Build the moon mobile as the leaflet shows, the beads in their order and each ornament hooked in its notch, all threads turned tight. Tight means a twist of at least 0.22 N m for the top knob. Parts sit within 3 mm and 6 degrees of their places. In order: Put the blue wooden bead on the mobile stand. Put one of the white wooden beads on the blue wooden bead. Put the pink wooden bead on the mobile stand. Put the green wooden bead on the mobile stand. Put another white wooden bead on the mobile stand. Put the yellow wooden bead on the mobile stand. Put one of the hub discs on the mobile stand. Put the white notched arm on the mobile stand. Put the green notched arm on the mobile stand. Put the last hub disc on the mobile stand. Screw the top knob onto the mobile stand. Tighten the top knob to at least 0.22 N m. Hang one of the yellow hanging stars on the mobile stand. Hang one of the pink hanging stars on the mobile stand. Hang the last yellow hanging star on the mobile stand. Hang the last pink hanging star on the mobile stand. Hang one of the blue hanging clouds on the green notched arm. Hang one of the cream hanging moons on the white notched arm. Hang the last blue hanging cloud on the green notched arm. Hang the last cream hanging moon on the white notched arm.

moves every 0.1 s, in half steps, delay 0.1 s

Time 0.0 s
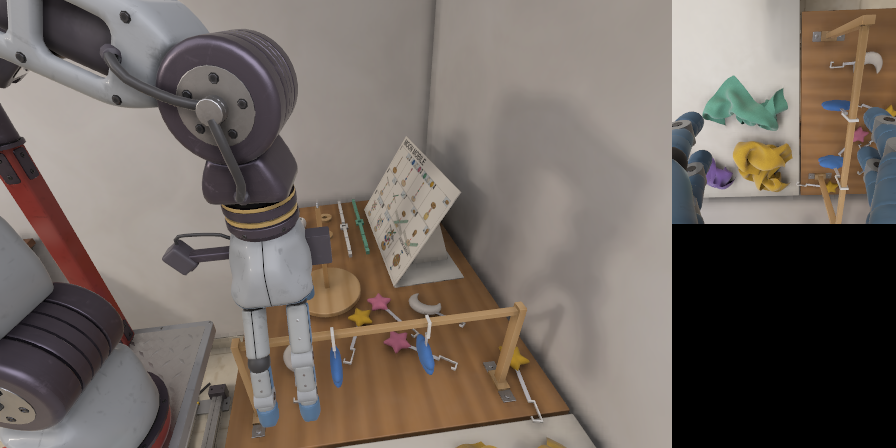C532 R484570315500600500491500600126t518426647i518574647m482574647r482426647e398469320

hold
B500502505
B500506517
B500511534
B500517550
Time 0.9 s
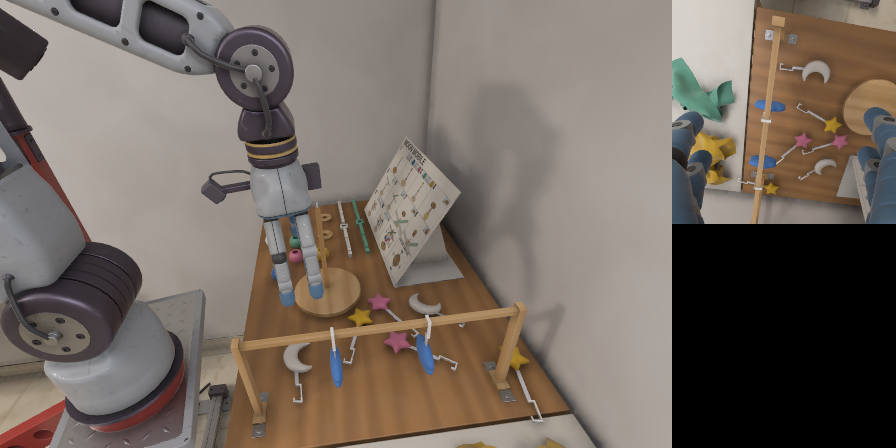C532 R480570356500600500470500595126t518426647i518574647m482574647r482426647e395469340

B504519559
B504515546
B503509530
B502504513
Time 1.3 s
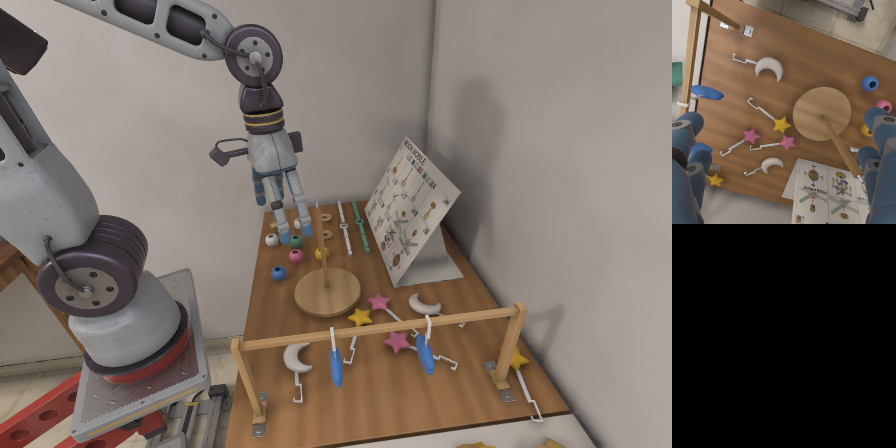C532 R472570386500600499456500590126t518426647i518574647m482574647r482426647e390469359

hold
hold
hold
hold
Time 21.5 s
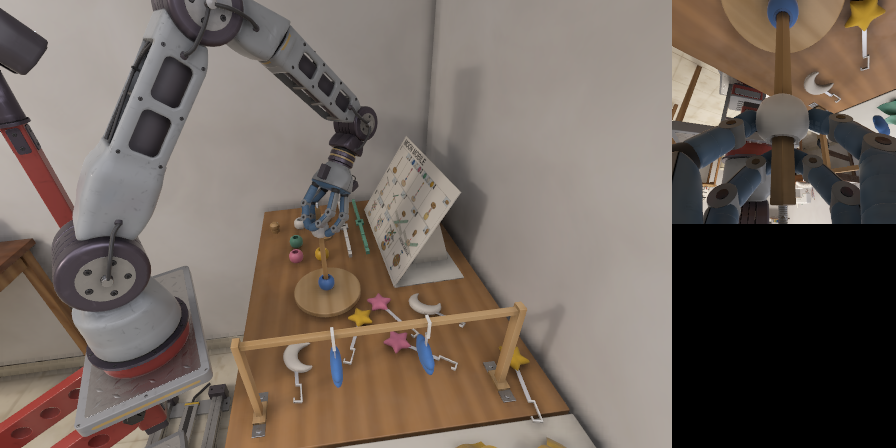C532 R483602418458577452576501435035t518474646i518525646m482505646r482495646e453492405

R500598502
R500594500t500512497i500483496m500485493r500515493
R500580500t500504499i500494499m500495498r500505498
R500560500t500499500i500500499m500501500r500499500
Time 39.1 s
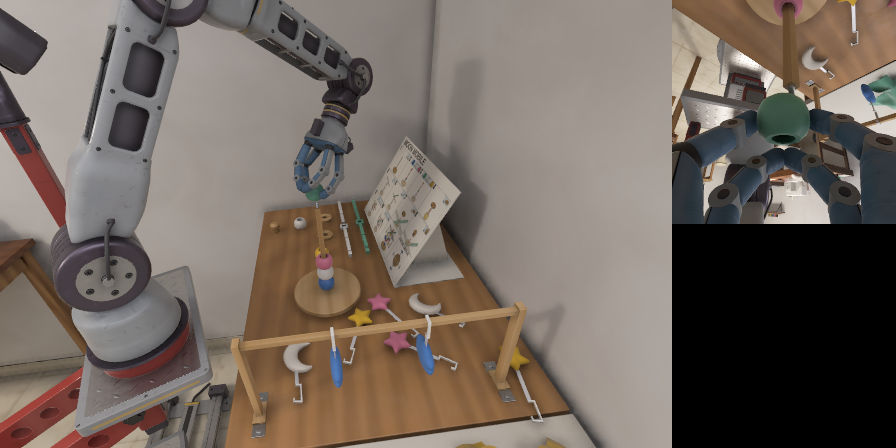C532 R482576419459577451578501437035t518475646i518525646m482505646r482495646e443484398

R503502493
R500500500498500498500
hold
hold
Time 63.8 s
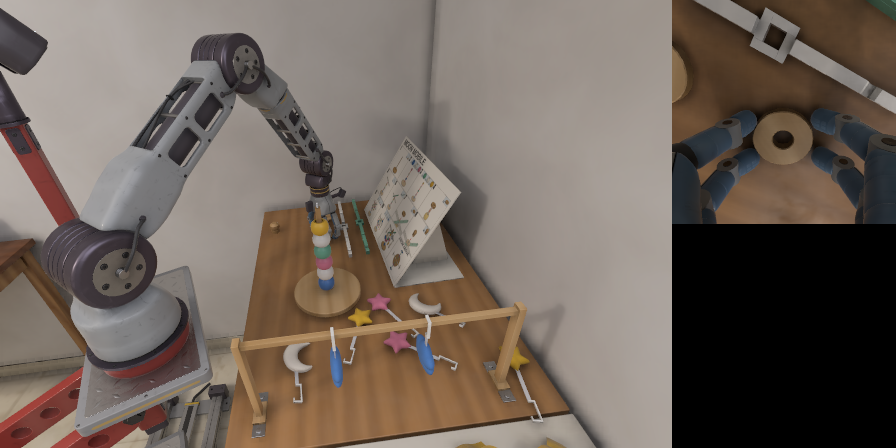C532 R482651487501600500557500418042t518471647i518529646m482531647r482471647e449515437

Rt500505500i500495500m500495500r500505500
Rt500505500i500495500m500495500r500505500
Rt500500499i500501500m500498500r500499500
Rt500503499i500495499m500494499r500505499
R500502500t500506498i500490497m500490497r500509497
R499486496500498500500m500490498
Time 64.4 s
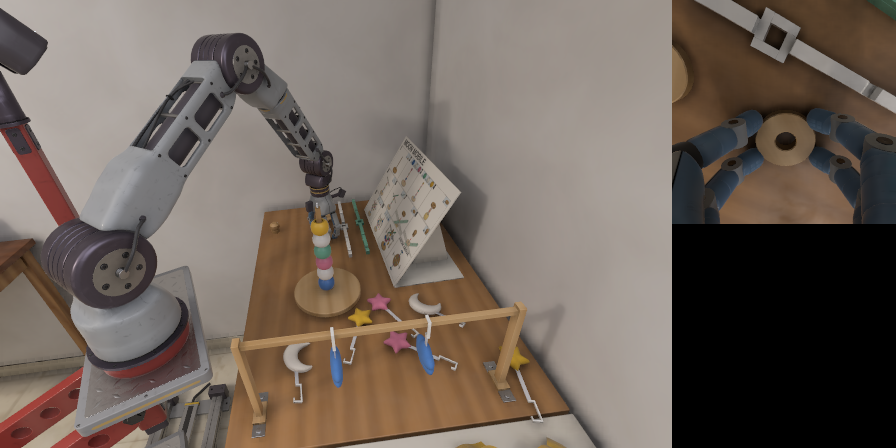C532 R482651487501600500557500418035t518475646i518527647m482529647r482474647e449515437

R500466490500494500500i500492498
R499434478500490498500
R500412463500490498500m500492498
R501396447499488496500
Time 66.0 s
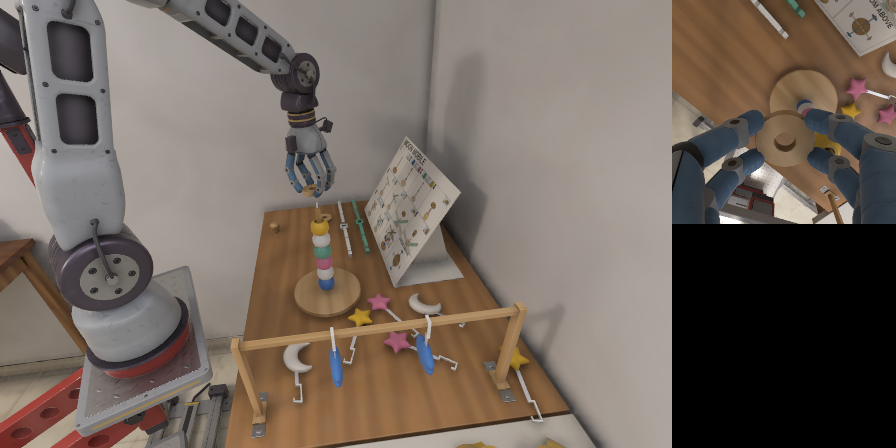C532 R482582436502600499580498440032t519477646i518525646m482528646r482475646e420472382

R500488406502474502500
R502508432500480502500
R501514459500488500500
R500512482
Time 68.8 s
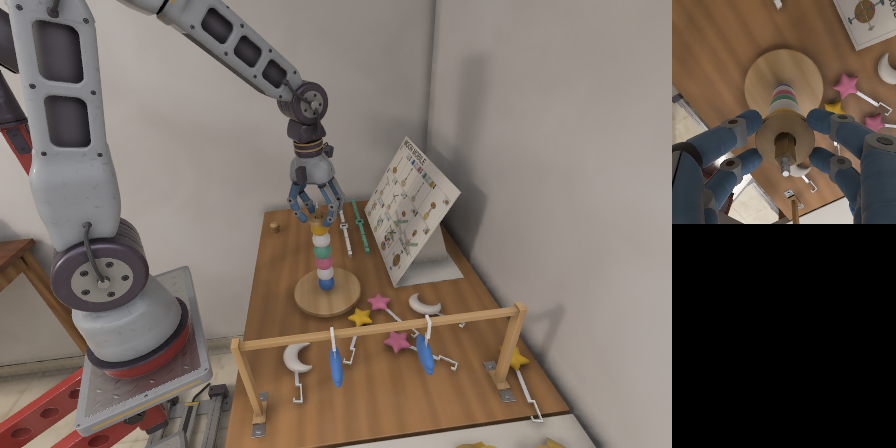C532 R485594421501600502591499458035t519475646i518526647m482530647r482472647e423472379

hold
Rt500496500i500503500m500502500r500498500
hold
R500492500i500501500m500498500
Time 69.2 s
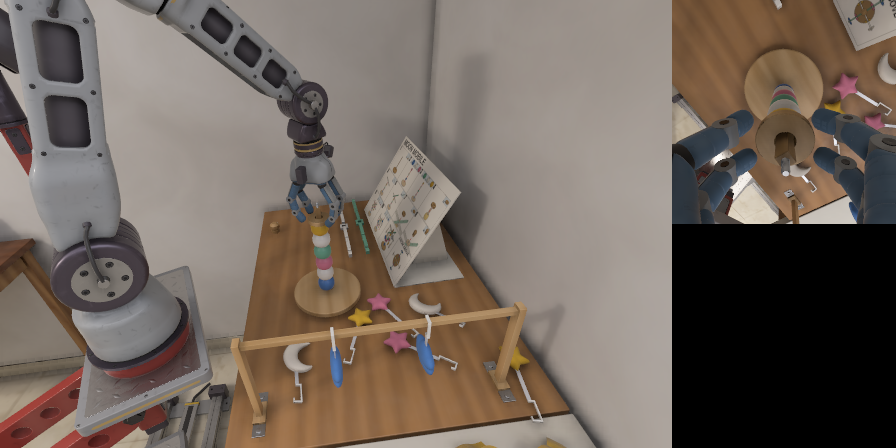C532 R485594421502600502591499458047t519468646i518531647m482534647r482468647e423472379

R500478500
R500452502500498500500
R503430505500496500500t500502500i500498500r500502500
R509426521498492500500t500505500i500495500m500496500r500505500
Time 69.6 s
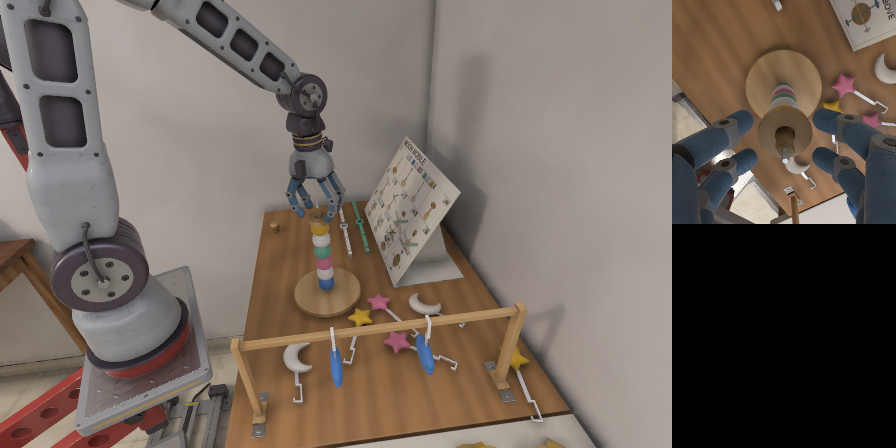C532 R485589421502600502591499458048t519468646i518532647m482532647r482468647e420471377

R514442538498488502500t500508500i500491500m500492500r500509500
R519490559497484505500t500510500i500490500m500489500r500510500
R524536573497484503500t500505500i500495500m500495500r500505500
R524576581497484503500t500504500i500496500m500495500r500504500
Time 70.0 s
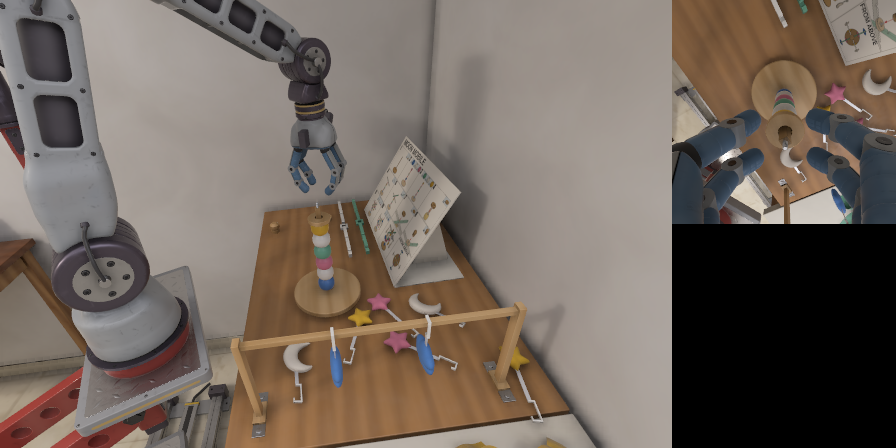C532 R487578428500600501594500465033t519476647i518524647m482526647r482476647e420472379

R520590582498484500500t500503499i500496499m500496499r500505499
R518598586500482498500t500508497i500487496m500488496r500513496
R515594589502480498500t500501500i500499500m500498500r500501500
R513592591502478498500t500503500i500495499m500495499r500505499
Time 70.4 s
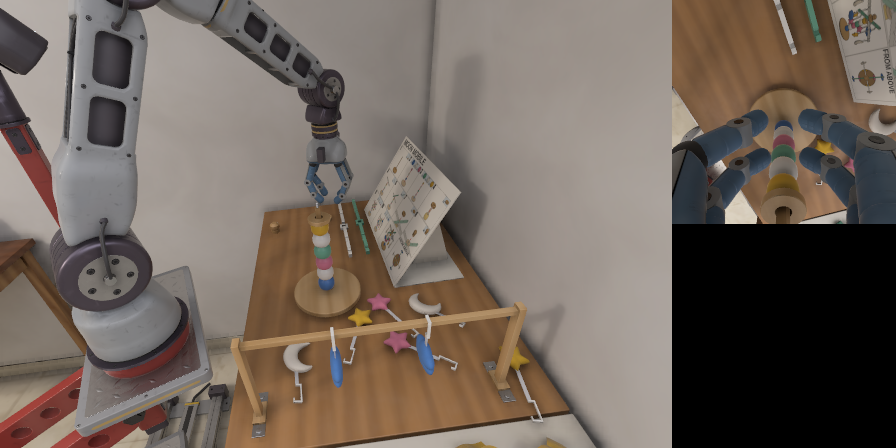C532 R492595445500600498597500477020t519482645i518518646m482519645r482483646e434479395

R514590593502478498500t500496502i500506502m500504502r500494502
R514588595502480498500
R514588595504480499500
R514592593504482499500
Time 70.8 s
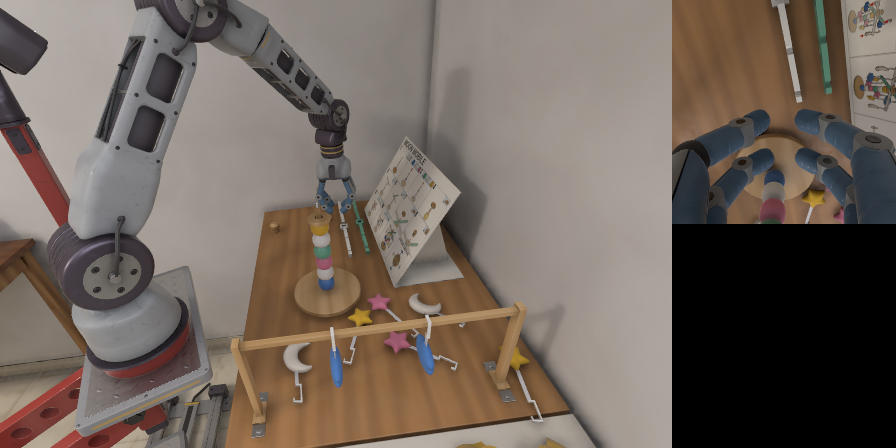C532 R495614465501600498600499492021t519481646i518518646m482518646r482482646e445491412

R515594587502484500500
R514594575502486500500
R511590561502488500500
R508572539502490500500
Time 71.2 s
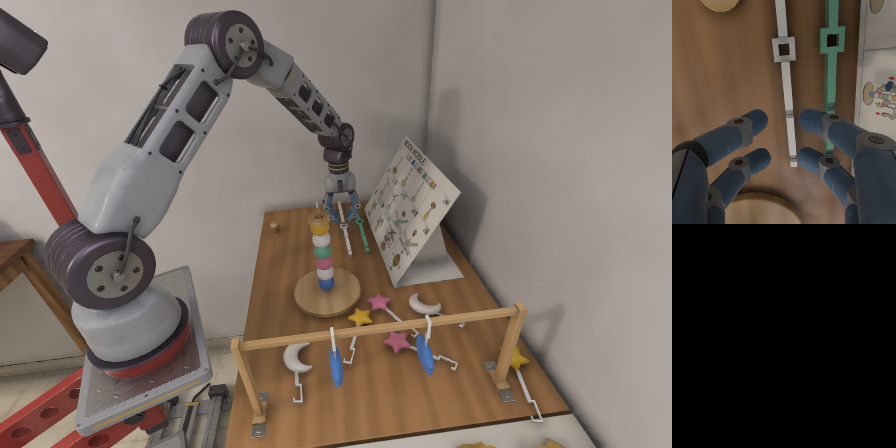C532 R498636484500600499600500505024t519480647i518520646m482519646r482480646e454512431

R505550522
R502524508502498500500
hold
R500500500
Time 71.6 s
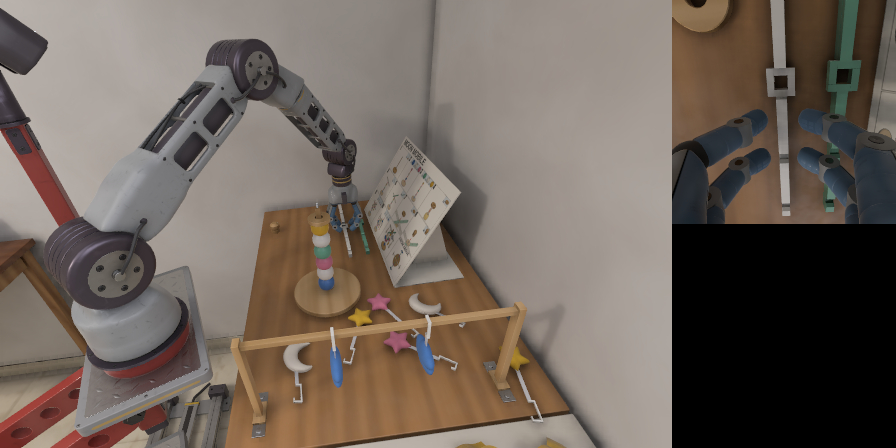C532 R499645489500600500600500509024t519480647i518520646m482519646r482480646e456517434

hold
hold
R500506500
R500512500
R500522500500498502500
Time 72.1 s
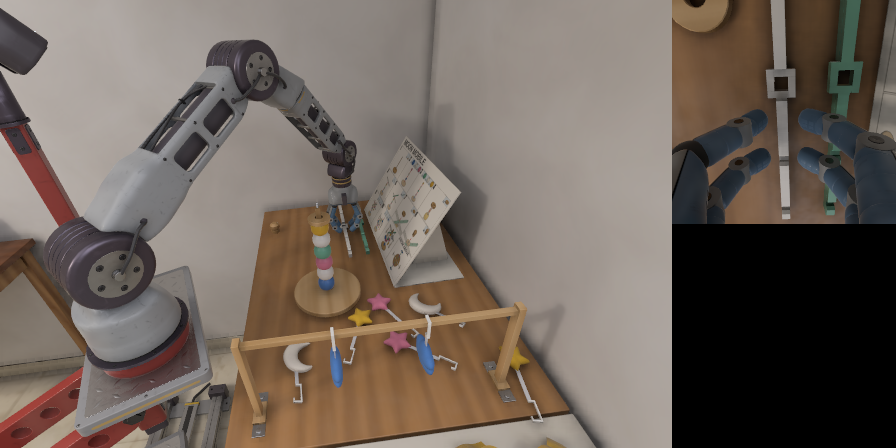C532 R499645489500600500600500509024t519480647i518520646m482519646r482480646e456518435

R498526500t500502500i500499500m500499500r500501500
R500524500t500505500i500495500m500496500r500505500
R500516500
R500508500t500505500i500495500m500496500r500505500
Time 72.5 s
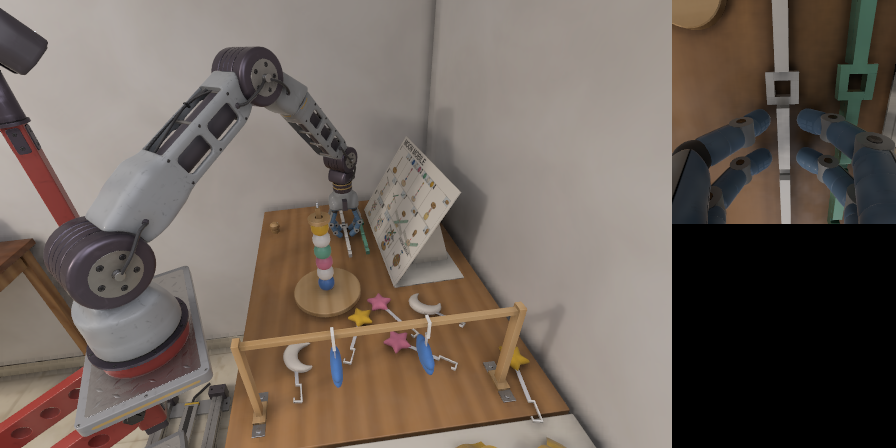C532 R499650489500600500600500510019t519483647i518518647m482518646r482482647e458521436

Rt500505500i500495500m500496500r500505500
Rt499505500i500495500m500496500r500505500
Rt499505500i500495500m500496500r500505500
Rt500503500i500495500m500495500r500505500
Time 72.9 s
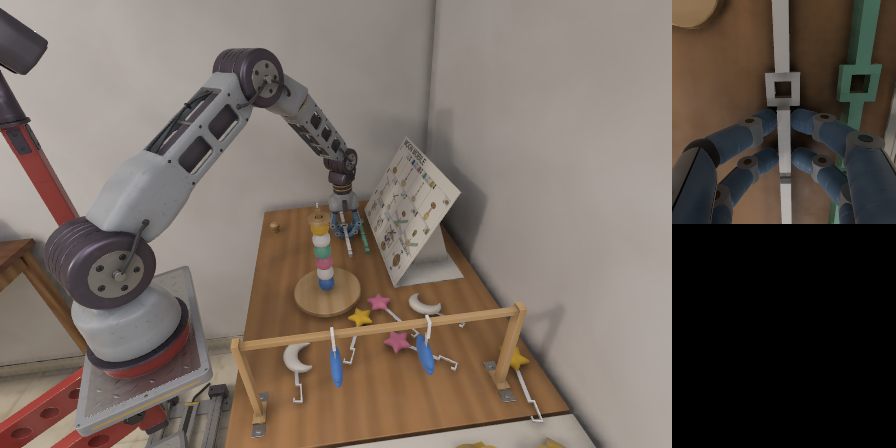C532 R499651489500600500600500510008t518488647i518513647m482513646r482488647e458521436

Rt500501500i500499500m500499500r500501500
Rt500505497i500492497m500494497r500507497
Rt500510495i500486493m500488494r500513493
Rt500513494i500482491m500484492r500517492
Rt500512495
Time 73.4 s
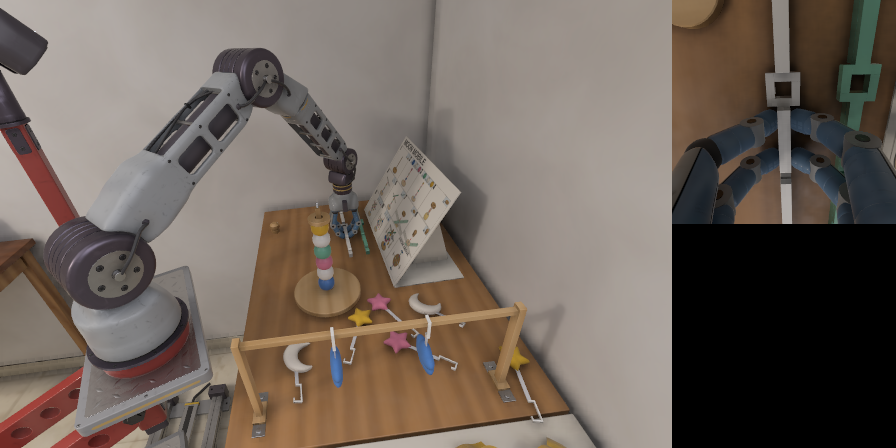C532 R499651489500600500600500510005t518490646i518511646m482511646r482490646e458521436

Rr500515493
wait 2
R501482496
R499460488
R500428473
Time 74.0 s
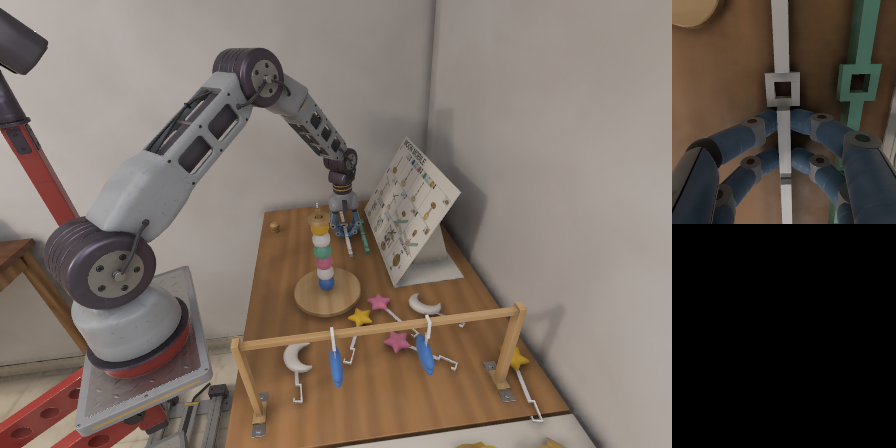C532 R499650488500600500600500510005t518490646i518511646m482511646r482490646e458520436

R499408457
R499394439500500498500
R498394425
R500394416
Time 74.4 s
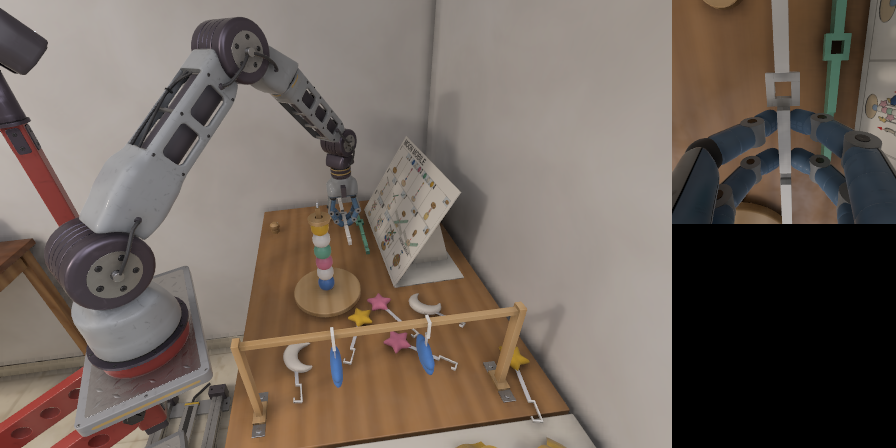C532 R498632480500600500600500510005t518490646i518511646m482511646r482490646e453506426

R501398412
R499400410
R499402408
R498402406498502502500
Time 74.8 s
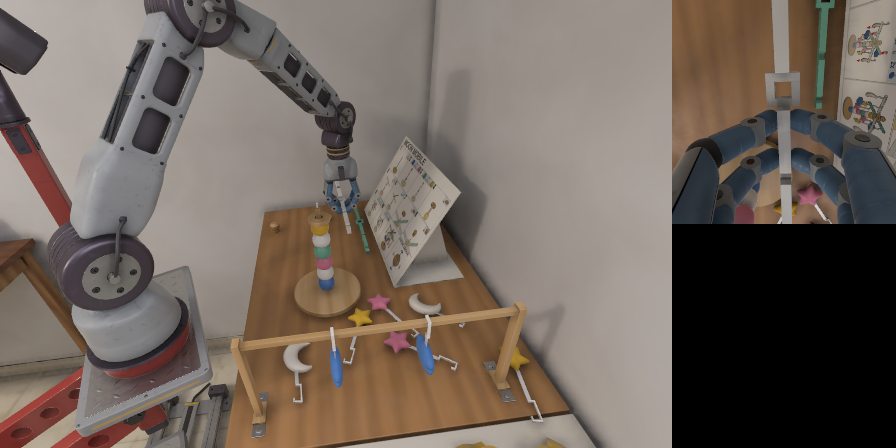C532 R498611462501600501599499510005t518490646i518511646m482511646r482490646e445490409

R496404405
R489410402
R482416397
R473426393
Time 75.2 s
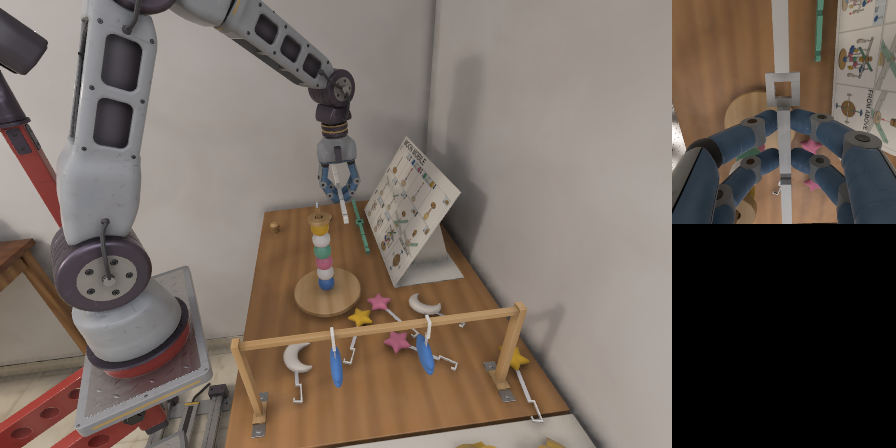C532 R497589439500600501600500509005t518490646i518511646m482511646r482490646e431476387

R466440391
R461466396498502502500
R463490406
R471510433
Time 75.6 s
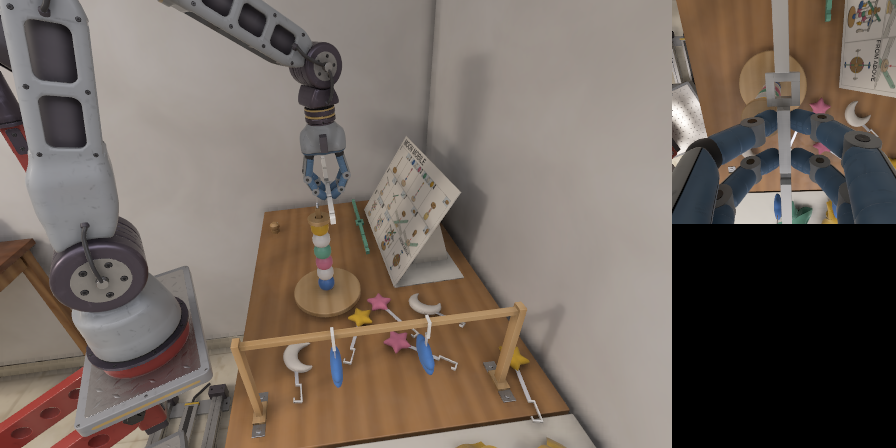C532 R490579420500600501600500509005t518490646i518511646m482511646r482490646e420471376

R481518459500500500500
R492514483
hold
R502500500
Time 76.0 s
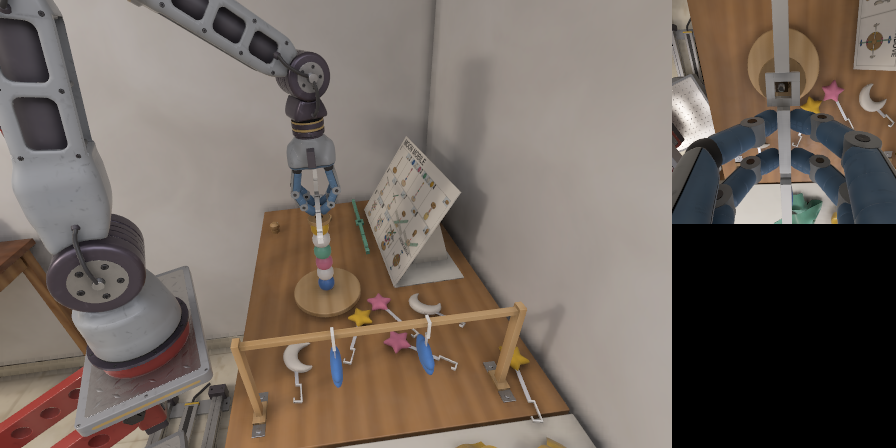C532 R486581410499600501600500508005t518490646i518511646m482511646r482490646e415470372

hold
R500502500
R500504500
R500506500
R500510500500498500500
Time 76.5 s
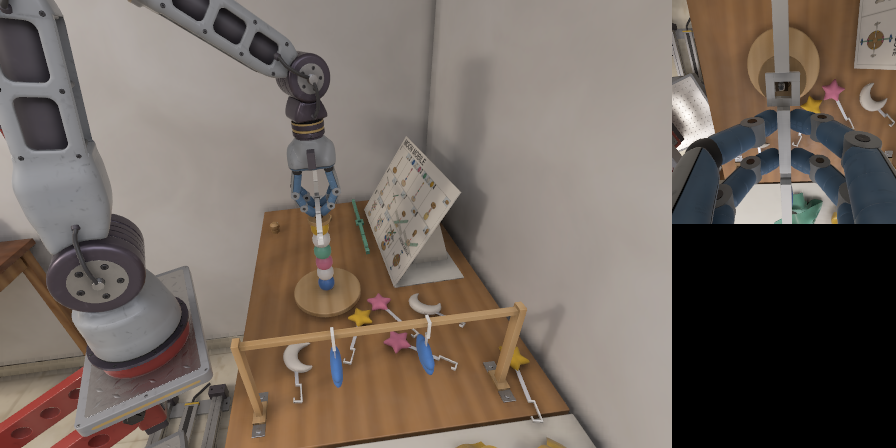C532 R486582410499600501600501508005t518490646i518511646m482511646r482490646e415470372

R498512500
R498512498
R500510498500500502500
R500512500
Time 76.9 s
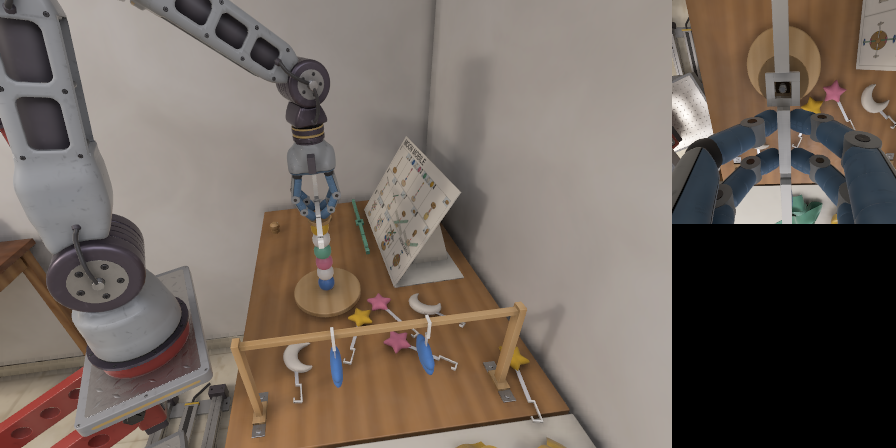C532 R486584410499600501600501509005t518490646i518511646m482511646r482490646e416470372

R500512500
R500512500
R500512500
R500512500m500486494
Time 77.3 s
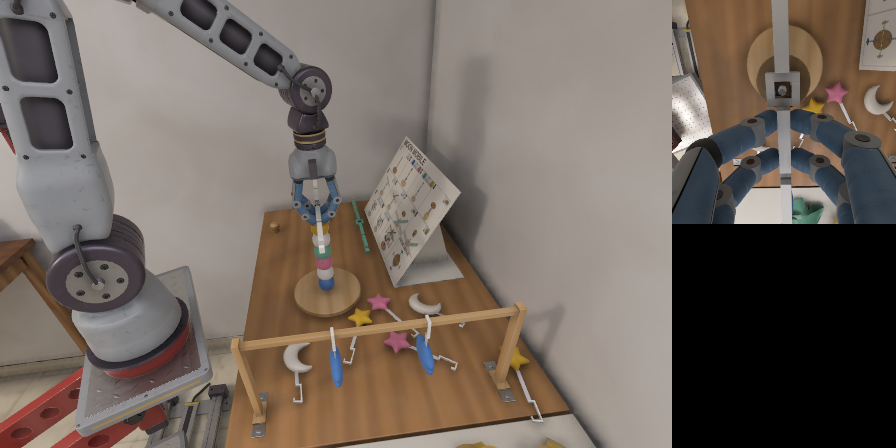C532 R486587410498600501600501509005t518490646i518511646m482511646r482490646e418471373

R500512500
R500512500
R500512500
R500512500
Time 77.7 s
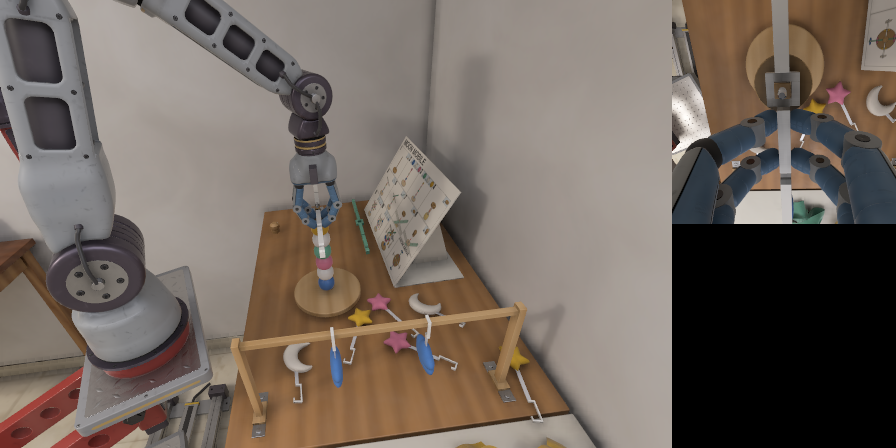C532 R486589410499600501600501509005t518490646i518511646m482511646r482490646e419471374

R500512500
R500510500
R500508500t500509496i500487494m500489496r500511495
R500506500t500503499i500496499m500496499r500504499
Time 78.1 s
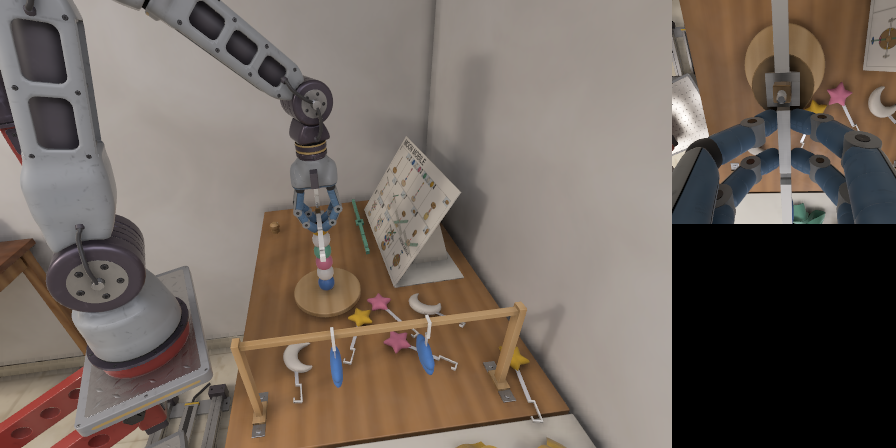C532 R486591410498600501600501509005t518490646i518511646m482511646r482490646e420471375

Rt500499500i500501500m500501500r500499500
hold
Rt500499500i500501500
Rt500499500i500501500m500501500r500499500
Rt500497500i500503500m500503500r500497500
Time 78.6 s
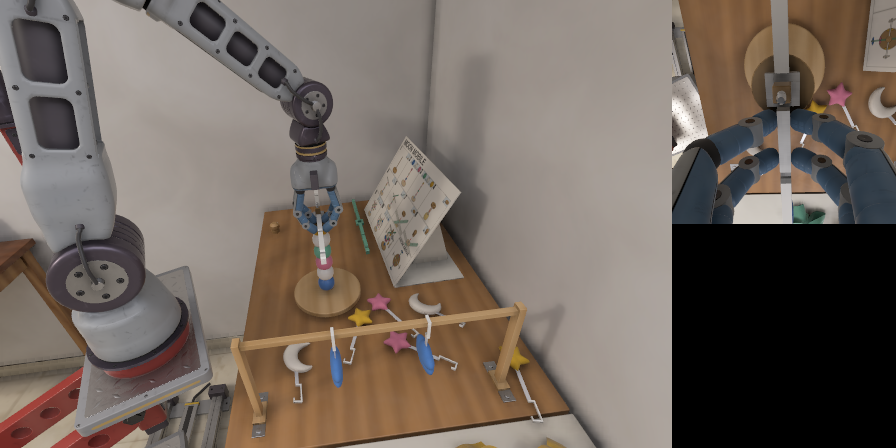C532 R486592410499600501600501509008t518488647i518512646m482513646r482488646e421471375

Rt500492500i500508500m500507500r500493500
Rt500490500i500510500m500507500r500493500
Ri500509500
Rt500498500i500504500m500502500r500497500
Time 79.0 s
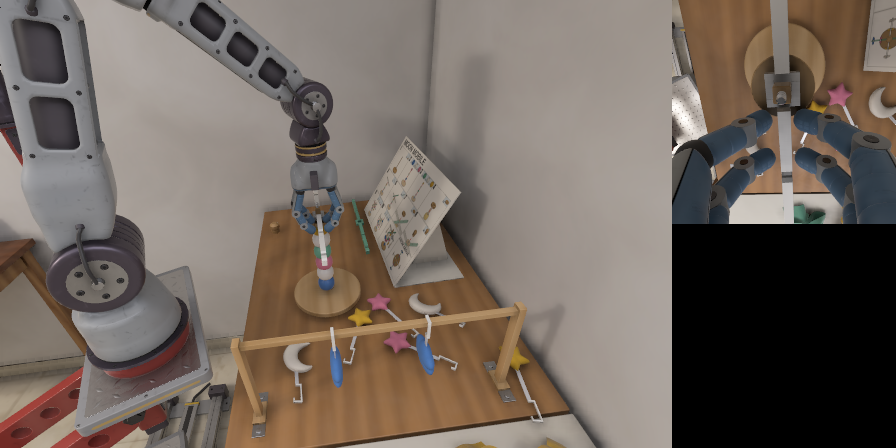C532 R486592410499600501600501509021t518481647i518518646m482518646r482483646e421471375

Rt500501500i500500501
R500500500i500498500
Ri500498500
hold
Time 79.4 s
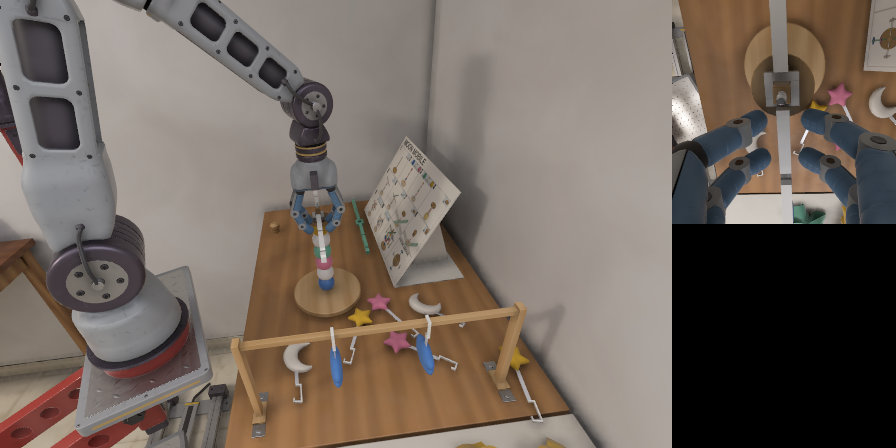C532 R486592410499600501600501509026t518480647i518521647m482520646r482480647e421471375

hold
hold
R500490500
R500476502
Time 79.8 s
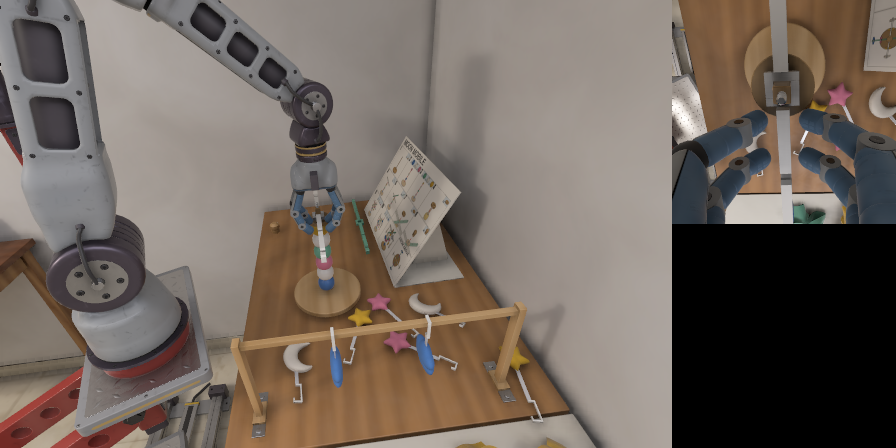C532 R486592410498600501600501509025t518480647i518520646m482520646r482480647e421471375

R508452510
R518438527
R534444552
R545466576500498500500
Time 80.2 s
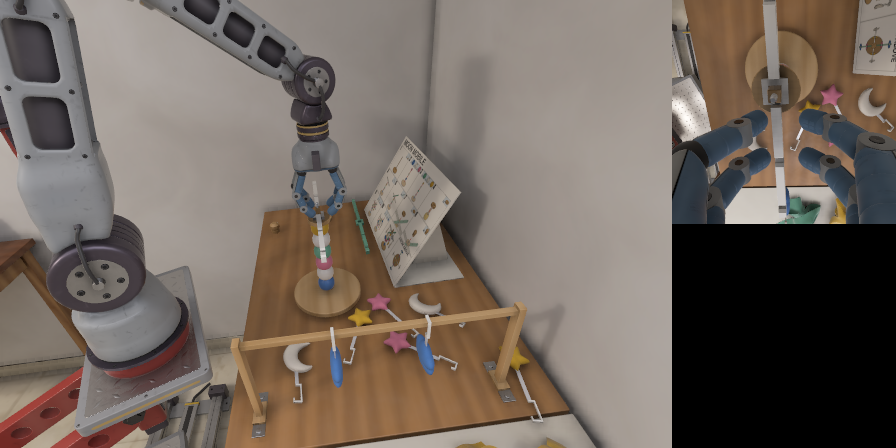C532 R488582413499600501600501509025t518480647i518520646m482520646r482480647e418471374

R553504595502498500500
R555534603
R551560606
R543572603
